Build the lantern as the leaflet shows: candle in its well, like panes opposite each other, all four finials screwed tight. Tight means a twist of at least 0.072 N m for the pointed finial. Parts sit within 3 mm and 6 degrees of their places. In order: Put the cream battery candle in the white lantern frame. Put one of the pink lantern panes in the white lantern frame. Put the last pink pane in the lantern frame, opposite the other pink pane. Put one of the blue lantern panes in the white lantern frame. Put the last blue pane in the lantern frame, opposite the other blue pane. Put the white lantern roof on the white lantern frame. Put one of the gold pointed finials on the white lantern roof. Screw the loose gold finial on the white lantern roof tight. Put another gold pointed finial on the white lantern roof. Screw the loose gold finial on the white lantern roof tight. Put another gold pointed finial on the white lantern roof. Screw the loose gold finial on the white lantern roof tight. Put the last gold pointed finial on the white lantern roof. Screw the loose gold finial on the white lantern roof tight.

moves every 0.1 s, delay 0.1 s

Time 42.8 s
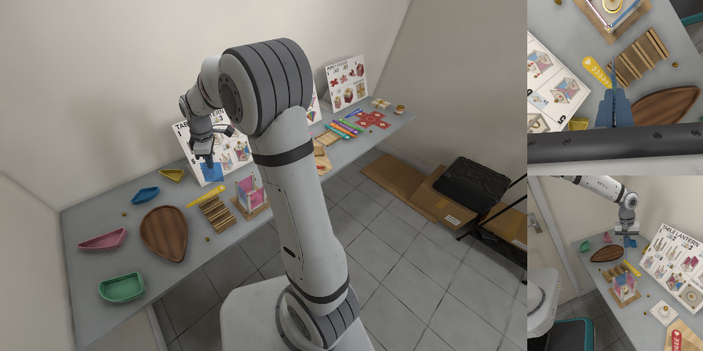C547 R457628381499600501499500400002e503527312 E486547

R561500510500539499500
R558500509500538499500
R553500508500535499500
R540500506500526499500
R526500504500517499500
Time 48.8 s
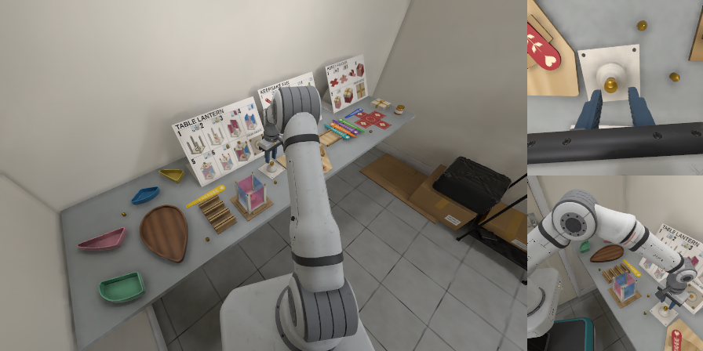C547 R510667431500600500430500429034e519558354 E486547

hold
R503504500500499500500
R507509501
R506511501
R502511501
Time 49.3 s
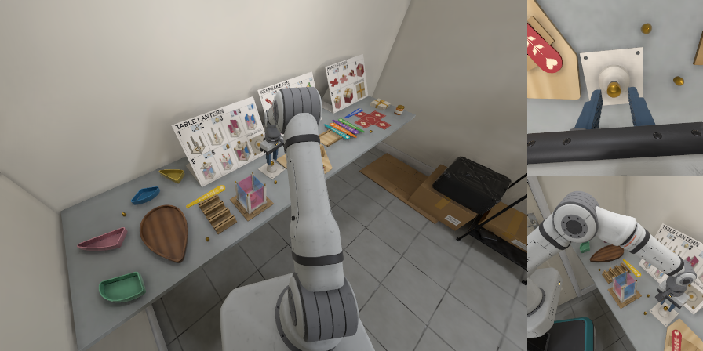C547 R512669431500600500430500428034e520559354 E486547

R500511500
R500510500
R500506500
hold
hold
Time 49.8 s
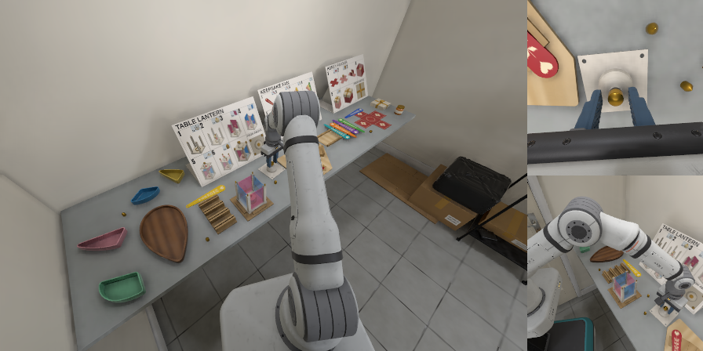C547 R512674431500600500430500428034e520562356 E486547

R500499499500499500493
hold
hold
R500500500500500500493
hold
R500500500500500500493
